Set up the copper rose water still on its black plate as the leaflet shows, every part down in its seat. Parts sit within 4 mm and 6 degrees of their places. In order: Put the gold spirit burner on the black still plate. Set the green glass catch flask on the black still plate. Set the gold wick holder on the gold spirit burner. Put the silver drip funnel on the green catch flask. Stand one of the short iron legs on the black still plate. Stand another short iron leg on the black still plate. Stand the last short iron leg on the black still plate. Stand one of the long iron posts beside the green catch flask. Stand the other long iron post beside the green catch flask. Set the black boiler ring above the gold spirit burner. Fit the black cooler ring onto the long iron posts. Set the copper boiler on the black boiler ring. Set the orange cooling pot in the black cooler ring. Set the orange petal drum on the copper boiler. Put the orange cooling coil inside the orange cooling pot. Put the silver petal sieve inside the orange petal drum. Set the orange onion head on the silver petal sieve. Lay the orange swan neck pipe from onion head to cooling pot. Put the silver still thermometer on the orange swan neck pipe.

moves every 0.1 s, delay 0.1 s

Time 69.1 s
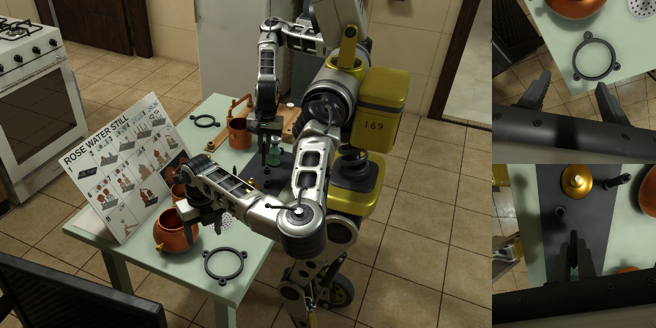C538 R512706526499600495402500519011e520632601 L471700432500600500588500548066e522638382

R507515477503500499500
R503509489502500500500
hold
hold
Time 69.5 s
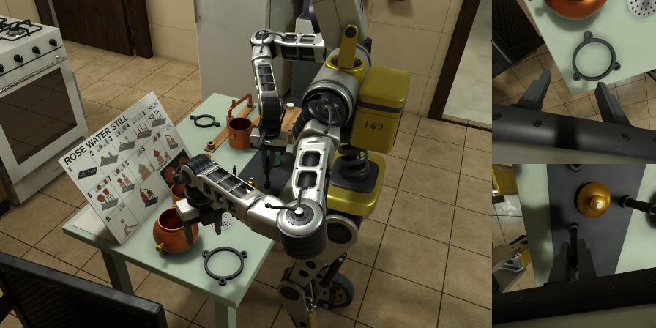C538 R515711517500600500402500519011e512637587 L471700432500600500588500548066e522638382

hold
hold
R500500500
R500502500
R500505501
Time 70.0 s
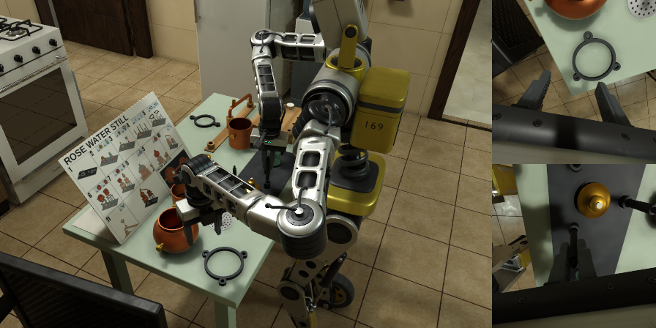C538 R515711517500600500402500519011e512637587 L471700432500600500588500548066e522638382

R500506501e499499498
R500505500e499499499
R500505500
R500505500
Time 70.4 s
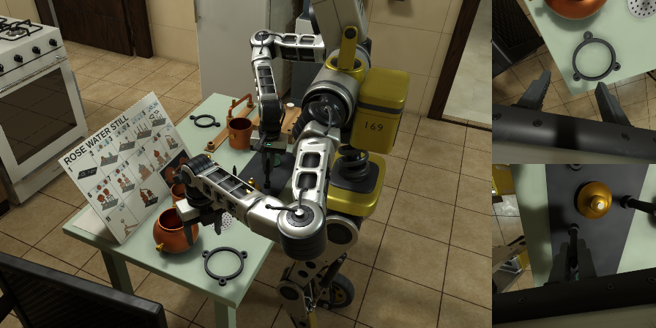C538 R515714518500600500402500519011e512637586 L470699432500600500588500548066e523639382

R500505500
R500505500
R500506500
R500506500
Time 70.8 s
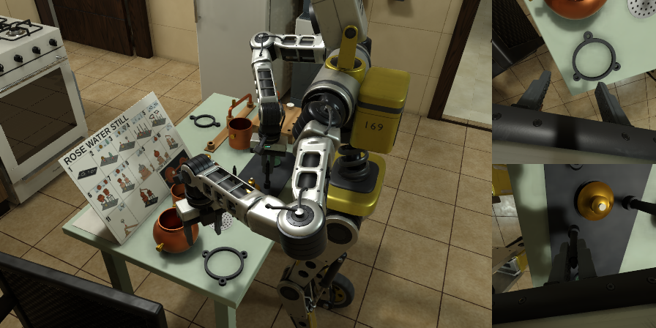C538 R515716518500600500402500519011e512639586 L471700432500600500588500548066e523639382

R500505500
R500505500
R500505500
R500505500
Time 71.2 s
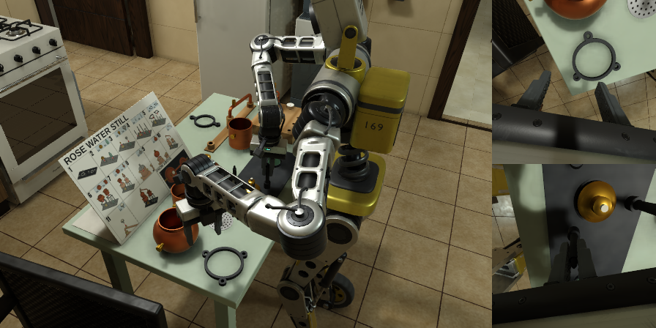C538 R515719518500600500402500519011e512641586 L471700432500600500588500548066e523639382

R500504500
hold
hold
R500500500
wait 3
R500500500500500500521
hold
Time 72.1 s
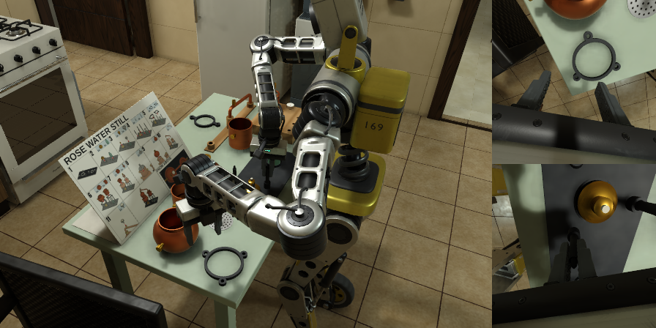C538 R515720518500600500402500519011e512641586 L471700432500600500588500548066e522639382

hold
hold
R500499500
R500491500
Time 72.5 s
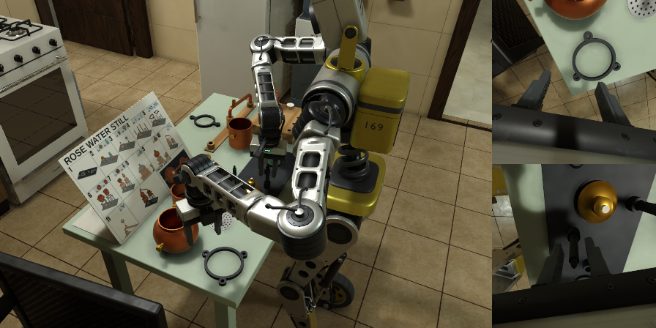C538 R515720518500600500402500519032e512641586 L471700432500600500588500548066e522639382

R500481500
R500473500
R500469502
R500469514
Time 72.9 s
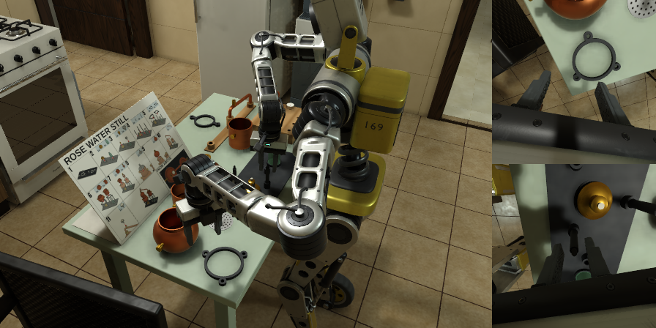C538 R515712518500600500402500519032e512637587 L471700432500600500588500548066e523639382

R500472527
R500476540
R500479548
R500481551
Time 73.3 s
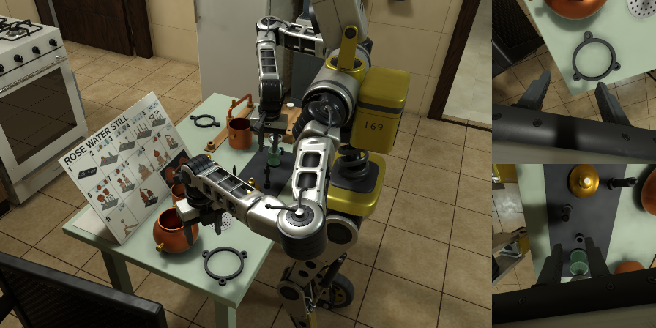C538 R515700528499600500402499519032e518628599 L471700432500600500588500548066e523639382

R500482551
R500483552
R500484552e552489534
R501485552e553491528
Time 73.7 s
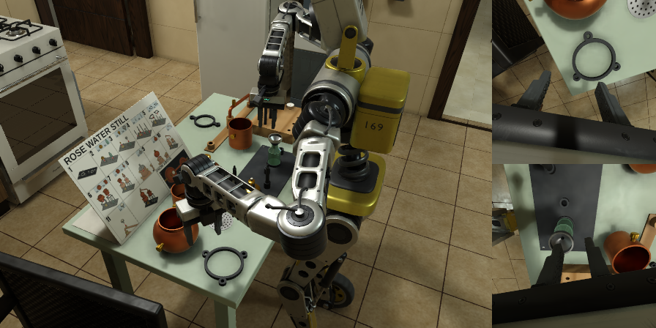C538 R514691551499600500402500519032e538623618 L471700432500600500588500548066e523639382

R501485552
R501486553
R502487553
R502488553
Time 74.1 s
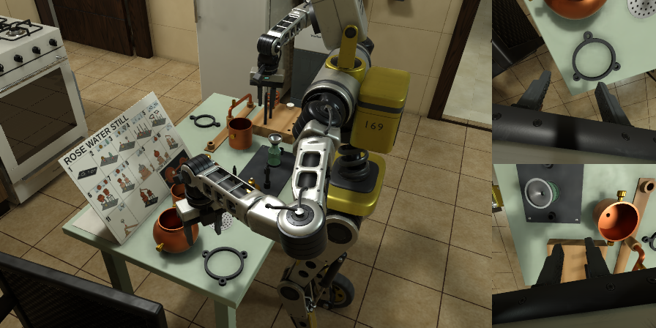C538 R515685574500600500402500519032e562621629 L471700432500600500588500548066e523638382

R502489551
R502496542
R501506530
R500518515
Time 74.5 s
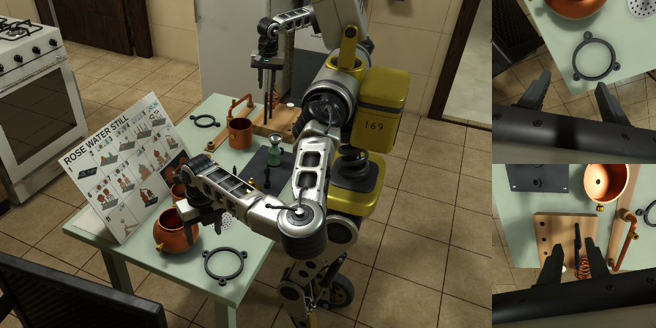C538 R516681596499600499402500519032e579623631 L471700432500600500588500548066e523638382

R500526504
R500529500
R500529500e496505500
R500529500500499500500e495503500
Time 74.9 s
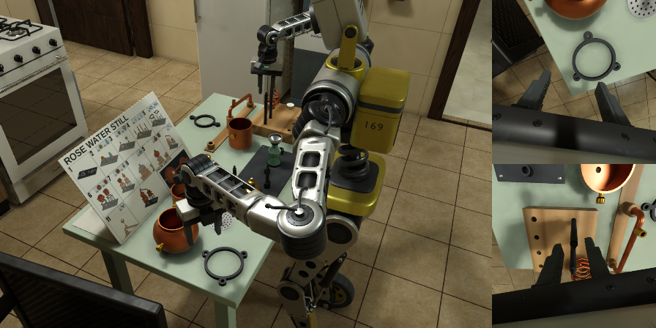C538 R516691600500600500402500519032e580627631 L471700432500600500588500548066e522638382

R499528500
R500525499500500500500
R500521499
R500512500
